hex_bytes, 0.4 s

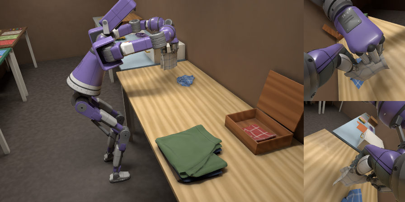R 58 593 1821, 0 100 0, -31 0 95, 0, tips 14 38 125, 22 50 125, 5 51 125, -13 48 122. L 134 592 1845, 0 100 -1, -30 0 95, 0, tips 16 -40 126, 22 -54 126, 4 -50 126, -12 -47 121. Base. Camera 820, -3 49 87, 100 5 0

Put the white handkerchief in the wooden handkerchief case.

800800800800800800FFF800800800800800800800800800800800800800800800800800800FED80080080080080080080080080080080080085B528803
